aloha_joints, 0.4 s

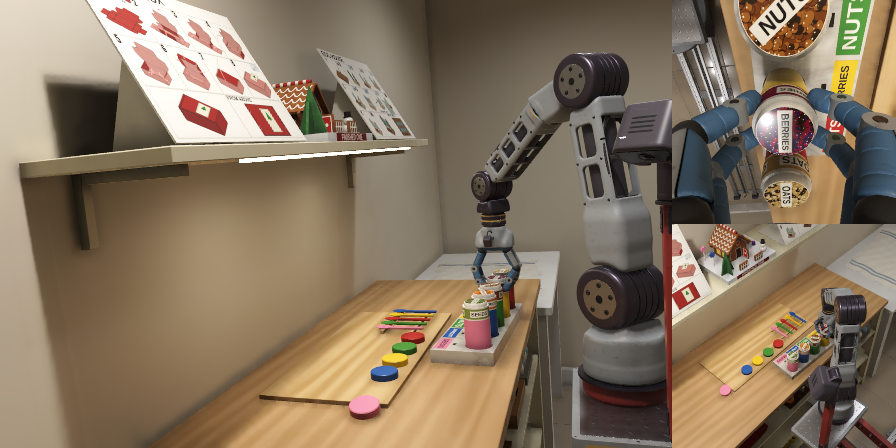R joints 43 2 128 0 50 -40, 579 -253 113, 1 0 -100, 100 -6 1, 37, tips 18 -26 146, 18 27 146, -18 28 146, -18 -27 146. Torso joints 329. Base. Camera 376 1289 467, 37 -92 -11, -93 -37 -9
[0.751, 0.031, 2.227, 0.002, 0.877, -0.691, 0.29, 0.018, -0.026, 0.146, 0.018, 0.027, 0.146, -0.018, 0.028, 0.146, -0.018, -0.027, 0.146, 0.329, 0.000, 0.000, 0.000]

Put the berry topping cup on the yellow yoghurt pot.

[0.751, 0.030, 2.225, 0.003, 0.880, -0.691, 0.32, 0.018, -0.028, 0.147, 0.018, 0.028, 0.146, -0.018, 0.029, 0.146, -0.018, -0.029, 0.146, 0.329, 0.000, 0.000, 0.000]
